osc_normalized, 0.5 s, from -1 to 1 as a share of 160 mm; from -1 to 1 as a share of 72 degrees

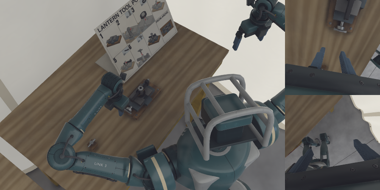R 333 -333 1143, 0 0 -100, 0 -100 0, 110. L 359 235 972, 1 -1 -100, -87 -49 0, 40. Base. Camera -229 393 2096, 46 -22 -86, -42 -91 0

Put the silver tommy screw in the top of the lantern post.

[0.000, 0.000, 0.000, 0.000, 0.000, 0.000, -1.00, -0.353, 0.764, -0.107, -0.002, 0.001, 0.008, 0.28, 0.000, 0.000, 0.000]
